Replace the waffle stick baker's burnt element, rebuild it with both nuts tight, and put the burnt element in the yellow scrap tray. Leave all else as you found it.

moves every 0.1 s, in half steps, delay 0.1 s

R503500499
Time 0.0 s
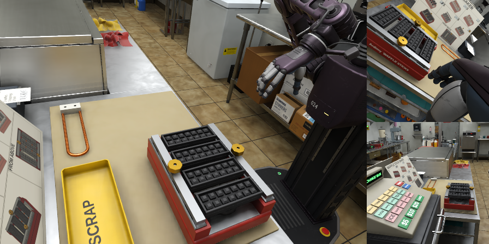C537 R571574391500600500404500470081t513490603i518589604m503590605r489590602l476588586e589530467

R503494499
R503482499e500482500
R500466500e500464500
R500452500e500454500
R503446499e502454501
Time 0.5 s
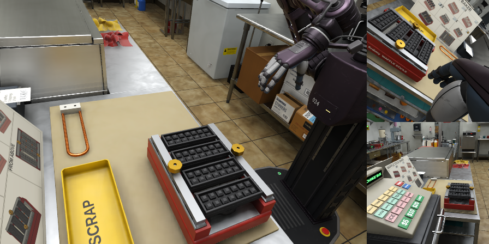C537 R571568391500600500404500470081t513490603i518589604m503590605r489590602l476588586e590524467

R503446499e503454499
R503452499e500454500
R501456498e500456500
R501456498e500456500
R500458500e500456500
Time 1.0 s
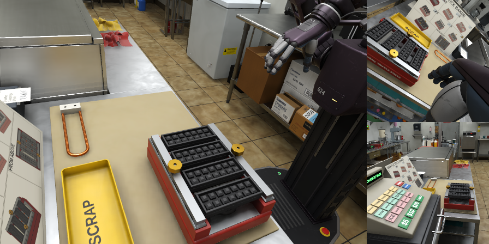C537 R571555391500600500404500470081t513490603i518589604m503590605r489590602l476588586e590513467

R502468501e496458500
R502484501e496474500
hold
R501500498
hold
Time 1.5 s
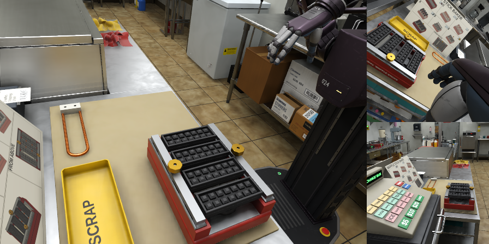C537 R571551391500600500404500470081t513490603i518589604m503590605r489590602l476588586e589507467

hold
hold
B502499502
B510497511
B522495523
B535492536
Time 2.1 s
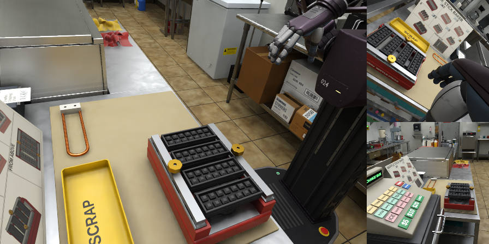C537 R571550390500600500405499468081t513490603i518589604m503590605r489590602l476588586e588507466

B545490547
B554489557
B561488564
B564487567
B566487569
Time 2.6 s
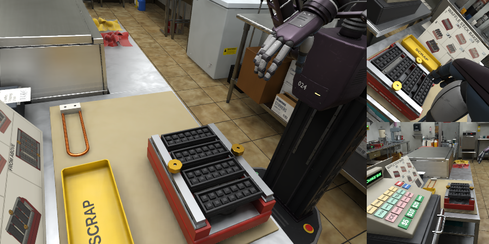C537 R555551365500600500414500449081t513490603i518589604m503590605r489590602l476588586e555507442

B564488566
B559488561
B553489555
B543491546
B532493534
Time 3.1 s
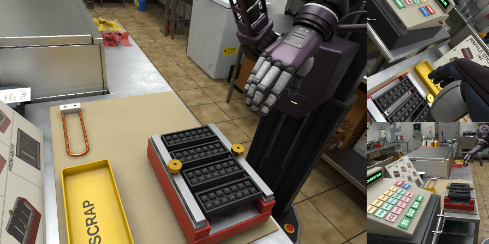C537 R545551338501600500427500432081t513490603i518589604m503590605r489590602l476588586e529507414

B520495522
B508497509
hold
hold
hold
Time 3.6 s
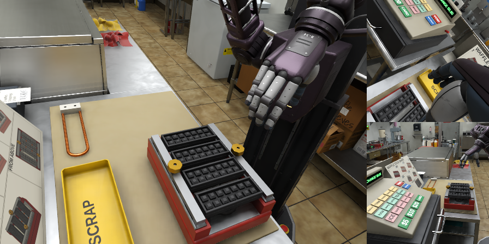C537 R545551334500600500430500429081t513490603i518589604m503590605r489590602l476588586e525507409

hold
hold
hold
hold
hold
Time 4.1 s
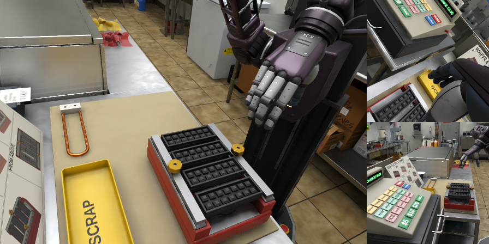C537 R545551333500600500430500429081t513490603i518589604m503590605r489590602l476588586e525507409

Ri501500500r500491501l500498501
Rm501500500r500464495l502480506
Ri502500500m502500500r502446473l505455497
Rr502455456l506448474
Rl504466460
Rr501496480l502488467
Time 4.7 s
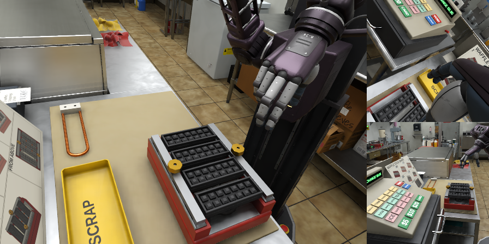C537 R545551333500600500430500429081t513490603i520589604m505590605r491534570l481536575e525507409

Rl500499487
Rt500501500i500499500m500499500r500501495l500501495
R500510506500510500500t500512501i500485501m500488500e511490504
R500528517500526500500e531476510
R499546530500544500500t500514501i500487500m500488500e556464511
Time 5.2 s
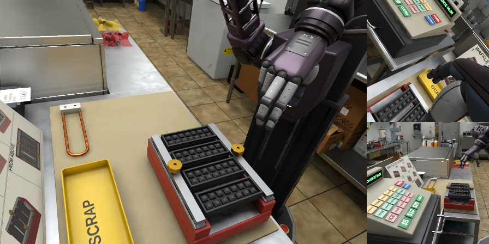C537 R545552334500600500426500432074t513496604i520581606m505583605r492534556l482533550e528505409

R497556535500558500500t500512500i500489500m500488500e571464506
R495562541500566500500t500513500i500495500m500488500e551484490
R495564541502566501500t500506500i500495500m500490500e526504476
R493566540502564501500t500505500i500496500e524508471
R493566540502564501500t500506499m500497499e535506471
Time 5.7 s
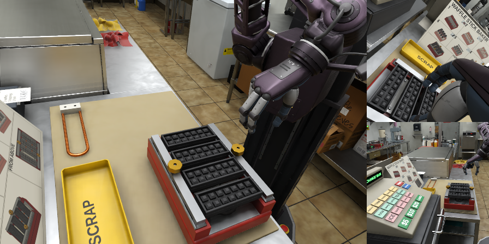C537 R544567344501600500403501477043t513512605i520568605m505566605r492534555l482533550e539502407

R494566543501566503500t501523495i499488498m500490497r500500498l500500498e537506471
R495564541500566500500t500508499i500495499m500495499r500500499l501500500e529512468
R494558536500560500500t500495501i500501500m500502501r500500501
R496546528500546500500l500500501
R499528519502530501500r500500501
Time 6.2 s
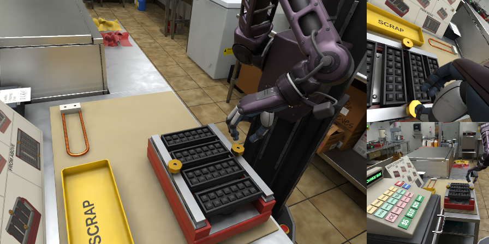C537 R542583353500600499405500531029t513520604i520562605m505562605r492534555l482533549e545504400

R501512509
hold
hold
hold
R500516500e492510493
R500530500t500506500i500496500m500495500e482520485
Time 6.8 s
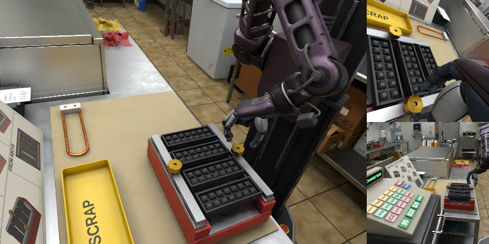C537 R542586355500600500408500540038t513514605i520564605m505565605r492534556l482533550e544506398

R500534500e479522481
R500528500t500506500i500496500m500495500e484518485
R502516501t500505500i500496500m500495500e493510491
R502506501500492500500t499500500i500496500m500495500e492504499
R502500501500458500500t500499500i500496500e462504511
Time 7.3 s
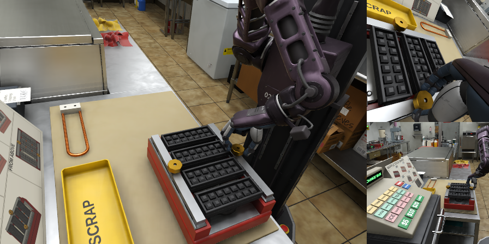C537 R542592355500600500408500539026t513520605i520559605m505558605r492534556l482533550e541509395

R502500501500418500500t501515496i500494499m500493498r500500499e426512525
R500500500498394499500t503529489i499488496m500487494r500500497l501500498e430500542
R501500498498390499500t504538481i498482493m499483491e462476554
R503498499500392500500
R503498499500390500500t504537482i497482493m499483492r500500498l501500498e422506562
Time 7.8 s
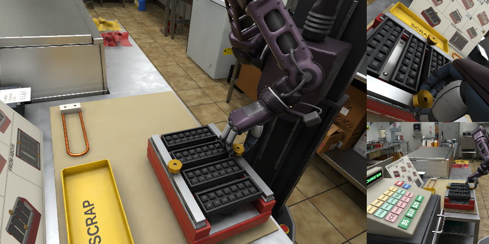C537 R542593355500600500403500475021t513522604i520556605m505555605r492534553l482533548e530509403

R501498498500390500500t504532485i498483494m501484493r500500498e389540564
R501498498498390499500t503528489i498486496m501486495r500500498l500500498
R501498498498392499500t503523492i499489497m501490496r500500498l500500498
R503500499500394500500t502518494i499491498m500492497r500500498e435534567
R503500499500402500500t501514497i500494499m501494498r500500498l500500498
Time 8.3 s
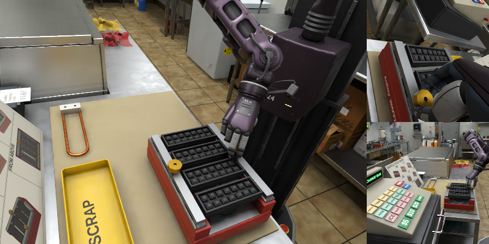C537 R542593356500600500465500406021t513523604i519557605m504555605r492533551l482533546e507516419

R503500499500414500500t500510498i500495499m501496499r500501498
R503500499500420500500i499494499l500501499e469532525
R503500499500420500500t500509498i499495499l500501499e449574515
R503500499500418500500t501510497r500501499e435620503
R502500501500410500500t501512497l500501499
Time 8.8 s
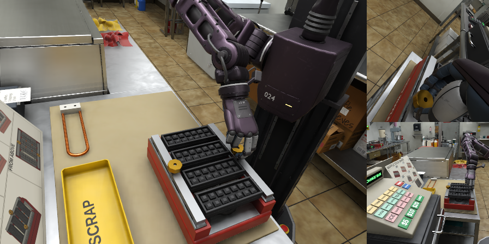C537 R542593355500600500546500411022t512521605i520557605m505556605r492534548l482534543e494532428

R502500501500400500500t501511497
R504500501498410499500t500505499i500497499m500498499
R504500501498440499500t499499500i500499500m500499500l500499501
R504500501499470502500t499497500i500502500m500502500
R504500501499490502500t500495500i500504500m500504500
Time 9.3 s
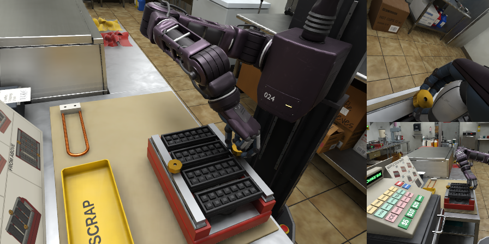C537 R541593355501600500590499456023t513521605i520558605m505557605r492535548l482535543e490548422

Rt500492500i500508500m500509500r500500501l500500501
R502500501500500500500t500494500i500506500l501499502
Rt500497500i500503500m500505500r500499505l501499504
R503498499502506501500m500501500r500499504
R503498499502542501500
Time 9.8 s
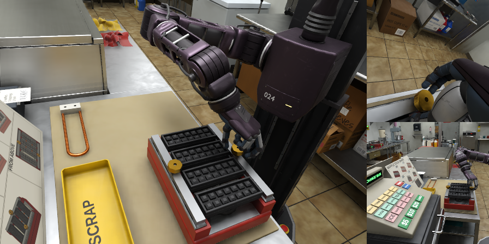C537 R541593356500600500592500460039t512513605i520565605m505565606r492534551l482533546e490548421

R503498499499578502500r500500502l500500501
R504498501499594502500l500500501e512422541
R504498500500592500500r500500502l500500501e530400527
R504498500500590500500l500500502
R504500500500588500500r500500502e529442496
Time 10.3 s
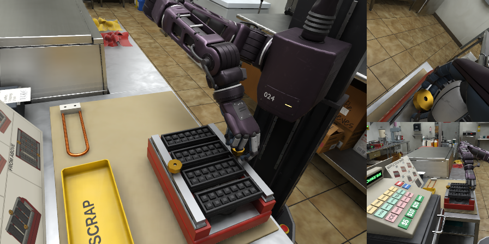C537 R541593355499600501554501416039t512514605i520565605m505565606r492534553l482533548e493534428

R504498501498588499500
R501498498498596499500
R501498496500602500500
R504500495500606500500
R505500498500608500500e588438427
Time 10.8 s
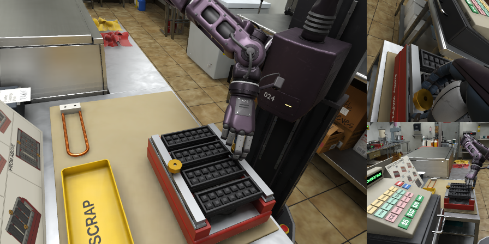C537 R542592356501600501477501403039t512514605i520565605m505565606r492534555l482533550e501523422

R503500499499608502500e614424433
R502498501501608503500e631426439
R502498501501610503500e622450444
R501498498500610500500t500505500i500495500m500494500e574494441
R503500499500608500500
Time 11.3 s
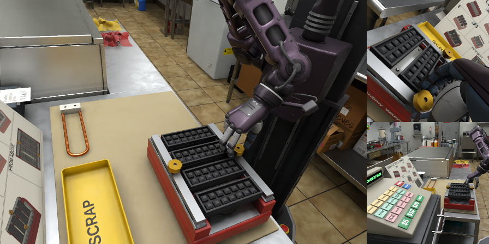C537 R542592355500600499405500469038t512514605i520564605m505565606r492534555l482533550e529509403

R500502500503600499500t500505500i500494500m500494500e554510454
R502502501502574501500t500505500i500494500m500494500e560496472
Rt500505500
R502500501500474500500m500499500e480504507
R502500501501422498500t502517495i498490497m500490496r500500499l500500499e437510525
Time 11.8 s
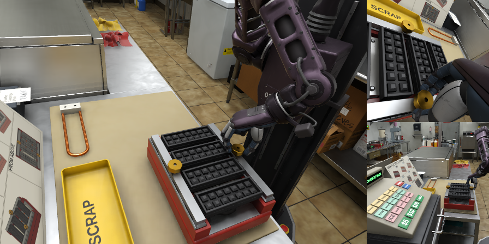C537 R542592355500600500404500529025t513521605i520558606m505558606r492534555l482533550e536510397

R502500501500394500500t503532486i497483494m500483492r500500497l501500498e417514538
R502498501500390500500i498483494m500483492
R502498501500390500500t501528488i498485495m500484494l501500498
R502498501498388499500t500525490i499486495m499486494r500500498l500500498
R502498501498390499500t499521493i498489497m499488496r500500498l500500498e421520572
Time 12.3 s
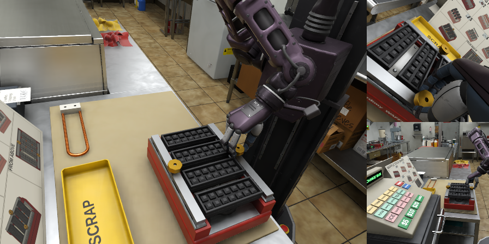C537 R542593355500600501413501451020t515523604i520555605m506556605r492534553l483533548e521512406

R502498501500388500500t498517495i499491498m499490497r499500498l500500498
R502498501500390500500t497512497i499494499m500493498r499500498l500500498e428534575
R500498500500392500500t497509498i499495499m501494498r500500498
R499500502500402500500t497507498i499497499m501495498r500501498l500501498
R500500500501410498500t498505498i499498499m501496498l500501499
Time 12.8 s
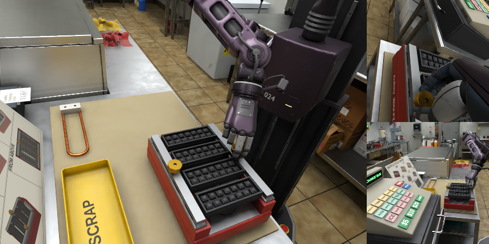C537 R542593355500600501499501400022t513522605i520555606m505557606r492534549l482533545e501521426

R501498498499414497500t498503499m500496499r500501500l500501500e449574521
R501498498499414497500t498505499r500501501l500500501e437616508
R498500499501412498500t499512497i500496499m500494498e446630490
R500500500500402500500t500519494i499492498m500491496
R500500500500400500500t499516496i499493498m500492497r500500499
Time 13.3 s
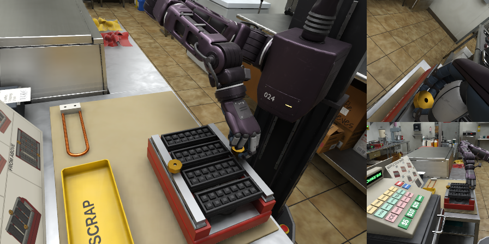C537 R542592355499600500561501421022t513521604i520556605m505557606r492535549l482534545e491539428

R501498498501424498500t499504499i499498499m500497499
R501498498501456498500t500497500i500501500m500501500r500499500
R503498499501482498500t500495500i500503500m500503500
Rt499494500i500505500m500505500
Rt499492500i499508500m499508499r500500502l500500501
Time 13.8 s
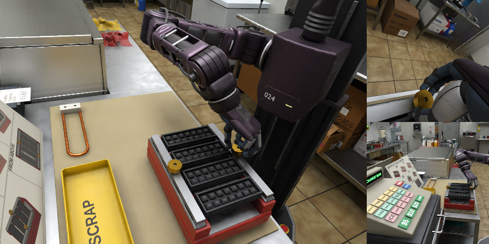C537 R541592355500600500594500465027t514519604i521558605m506559606r492534549l482534545e490551420

Rt499495500i499506500m499506499l500499503
Rt500498500m500503500
Rr500500502l501499503
Rm500499500
R504500500r500500502
Rr500500502l500500501
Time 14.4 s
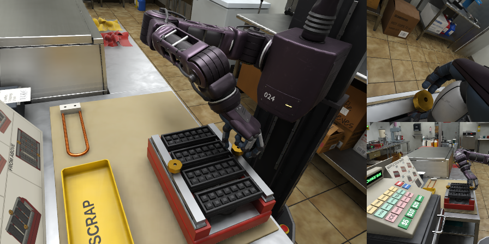C537 R542592355500600500594500465038t513514604i520565605m505565605r492534553l482532549e490551420

R504500500
Rr500500502
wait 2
R503500499499540502500
R503500499499582502500
R504498501500602500500e503430548
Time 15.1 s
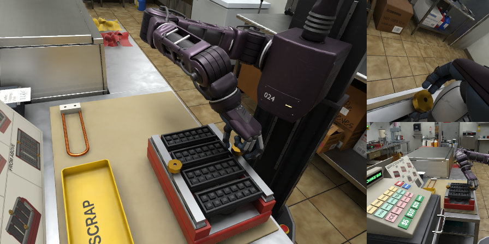C537 R542593355499600500581501442038t513514604i520565605m505565605r492534555l482532550e489548424

R504498501500600500500
R504498500500596500500
R504498500500596500500e521450495
R504498500498598499500
R501498496498602499500
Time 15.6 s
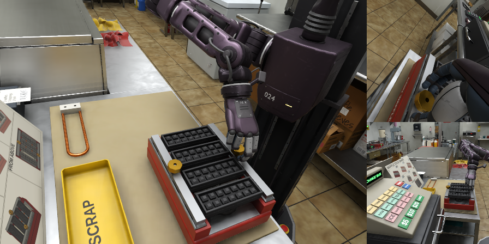C537 R542593356500600501519501402038t513514604i520565605m505565605r492534555l482532550e493534427

R503500497500608500500e548454437
R503500497500610500500e583418429
R503500499499610502500e623390432
R501498498501610503500e636400437
R501498498501612503500e623436438
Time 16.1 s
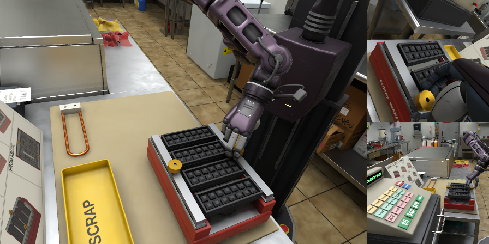C537 R542593355501600500433501426038t513514604i520565605m505565605r492534555l482532550e509518413

R501498498500610500500
R500500500500610500500t500505500i500490500m500495500
R502500501502610501500e569502449
R502500501502596501500i500495500m500495500e575494462
R504498500502568501500t499504500i500497500m500495500e560492478
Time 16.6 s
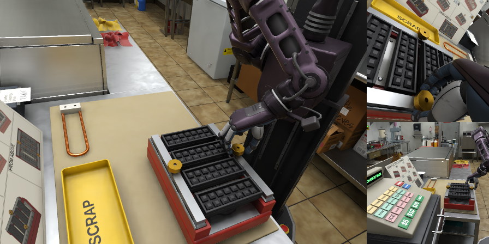C537 R542593355500600500402501519028t513518604i520557606m505560605r492534555l482532550e535510397

R504498501500518500500t499504500i500499500m500495500e517498494
R501500503500456500500i500499500m501500500e463506512
R502500501500410500500i500497499m500498499e425514529
R502500501500392500500t502516495i499489497m500492497r500500499l500501499
R503500499500388500500t503530488i498482494m499484494r500500497l501500498
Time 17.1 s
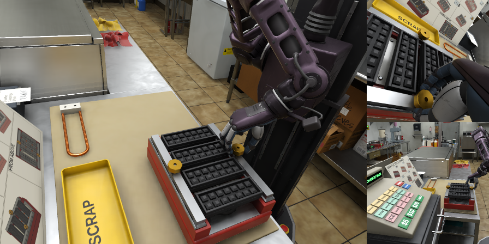C537 R542593355500600500402500482024t512521604i520557605m505558605r492534555l482533549e527511401

R504498500500390500500t505536482i497479492m499482492
R503498499500390500500t505534484i497481493l501500498
R503498499501390498500t505532485i497480493m500484493r500500498l500500498e419524572
R503498499501390498500t504528488i498482494m501486494r500500498
R503500499500390500500t503525491i499485496m501489496r500500498l500500498e431534572
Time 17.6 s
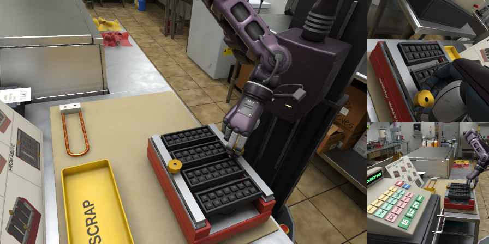C537 R542593355500600501459501409021t512523604i519556605m504556605r492534551l482533546e508516418

R504500500498396499500t502520493i499488496m501491497r500500498
R504500501500404500500t502515495i499490497m500493498r500500498l500501498
R504500500500414500500t502510497i499493498m500495498r500500498
R505498498500416500500t502508498m500496499r499501498e451568515
R503498499498414499500t502512497m500495498l500501499e437614503
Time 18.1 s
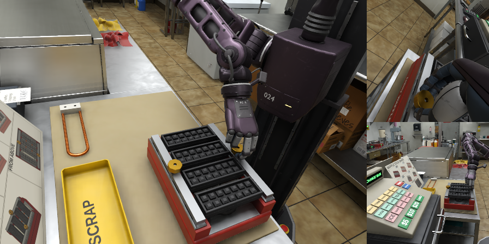C537 R542593355499600501531501405022t512521604i520556605m505556605r492534549l482534544e500522427

R502500501500412500500t503518495i499492498m500494498e446624490
R502500501500402500500t503523493i499489497m500492497r500501499
R504500501500402500500t501515496i499492498m500495498
R504498501498426499500t500504499i500497499m500498499
R504498501500458500500t500498500i500501500m500501500r500499500
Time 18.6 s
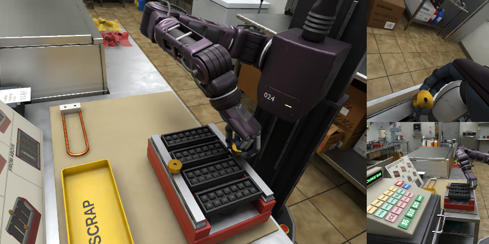C537 R542592355500600500591500459023t513521604i520556605m505556605r492536547l482534543e490549421

R504500501500484500500t500496500i500503500m500504500
Rt500494500i499506500m500506500r500499501l500500501
R502500501499498502500t499493500i500508500m500508500r500498502
Rt500496500i500506500r500499505l500499504
Rm500503500l500499503
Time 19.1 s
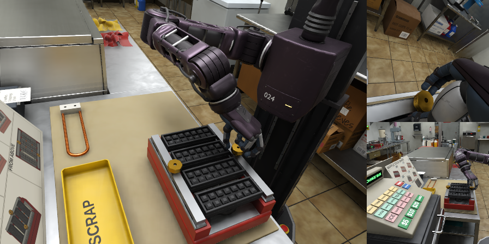C537 R542593355500600500594500466038t512513604i520564606m505564605r492533550l482534545e490551420

R503500499502528501500r500500503e498480516
R501498498502568501500t500501500r500500502l501499503
R502498501499594502500r500500502
R504498501497598501500e516412541
R504498500498592499500r500500502l500500501e532400523
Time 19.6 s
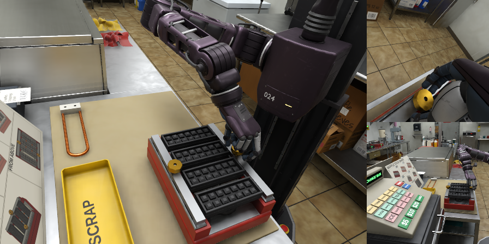C537 R541593355499600501569501428038t513514604i520565605m505565605r492533554l482533549e490543426

R504498500501590498500l500500501
R504498501501588498500e528456489
R503498499500594500500
R501498496500602500500
R503498497499608502500
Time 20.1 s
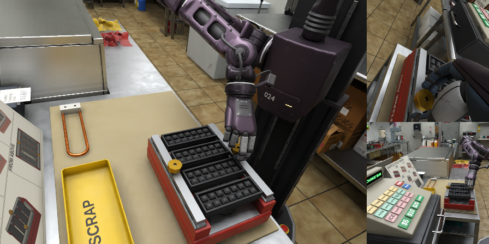C537 R542592356500600501497501400038t513514604i520565605m505565605r492533555l482533550e497527426

R503500497499612502500e574448426
R503500497499610502500e605426429
R503500499500612500500e630418435
R502498501502610501500e631434443
R502498501499612502500t500502500i500497500m500498500
